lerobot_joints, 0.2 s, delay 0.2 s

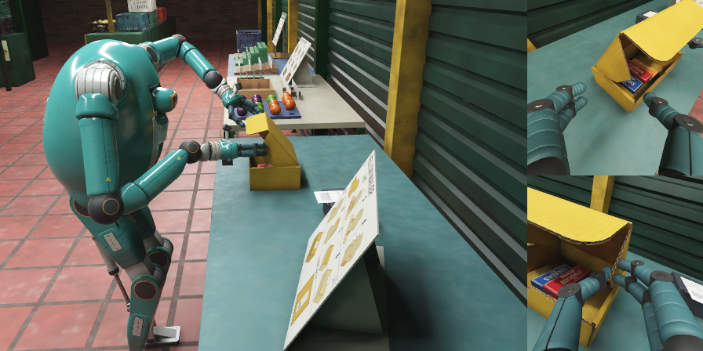R joints 12 29 -29 131 -19 -37 111, 471 -97 921, 92 37 -12, 38 -87 32, 1, tips 0 -10 146, 12 11 147, -12 4 146. L joints 45 94 -53 137 33 -21 137, 436 197 939, 61 -56 -56, -70 -71 -6, 80, tips 0 49 146, 12 -48 146, -12 -48 147. Torso joints 461. Base. Camera 454 -1526 1410, 1 93 -37, 100 -2 -1
{"right_j1.pos": 11.7, "right_j2.pos": 28.8, "right_j3.pos": -29.3, "right_j4.pos": 130.5, "right_j5.pos": -18.6, "right_j6.pos": -37.5, "right_j7.pos": 111.3, "right_grip.pos": 0, "right_thumb_x.pos": 0.0, "right_thumb_y.pos": -10.3, "right_thumb_z.pos": 145.9, "right_index_x.pos": 11.5, "right_index_y.pos": 11.3, "right_index_z.pos": 147.2, "right_middle_x.pos": -11.5, "right_middle_y.pos": 3.5, "right_middle_z.pos": 146.3, "left_j1.pos": 44.8, "left_j2.pos": 93.9, "left_j3.pos": -52.7, "left_j4.pos": 137.1, "left_j5.pos": 32.8, "left_j6.pos": -20.9, "left_j7.pos": 137.2, "left_grip.pos": 64, "left_thumb_x.pos": 0.0, "left_thumb_y.pos": 49.3, "left_thumb_z.pos": 145.6, "left_index_x.pos": 11.5, "left_index_y.pos": -48.1, "left_index_z.pos": 146.3, "left_middle_x.pos": -11.5, "left_middle_y.pos": -48.5, "left_middle_z.pos": 146.9, "t1.pos": 461.4, "forward.pos": 0.0, "left.pos": 0.0, "turn_left.pos": 0.0}

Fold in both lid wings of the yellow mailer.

{"right_j1.pos": 11.7, "right_j2.pos": 28.9, "right_j3.pos": -29.6, "right_j4.pos": 129.5, "right_j5.pos": -18.3, "right_j6.pos": -37.4, "right_j7.pos": 111.3, "right_grip.pos": 0, "right_thumb_x.pos": 0.0, "right_thumb_y.pos": -1.5, "right_thumb_z.pos": 141.5, "right_index_x.pos": 11.5, "right_index_y.pos": 0.5, "right_index_z.pos": 143.5, "right_middle_x.pos": -11.5, "right_middle_y.pos": -1.5, "right_middle_z.pos": 143.3, "left_j1.pos": 69.3, "left_j2.pos": 96.1, "left_j3.pos": -76.6, "left_j4.pos": 131.5, "left_j5.pos": 70.3, "left_j6.pos": -13.6, "left_j7.pos": 103.6, "left_grip.pos": 64, "left_thumb_x.pos": 0.0, "left_thumb_y.pos": 50.0, "left_thumb_z.pos": 145.6, "left_index_x.pos": 11.5, "left_index_y.pos": -48.5, "left_index_z.pos": 146.3, "left_middle_x.pos": -11.5, "left_middle_y.pos": -48.5, "left_middle_z.pos": 146.7, "t1.pos": 463.6, "forward.pos": 0.0, "left.pos": -0.1, "turn_left.pos": 0.0}
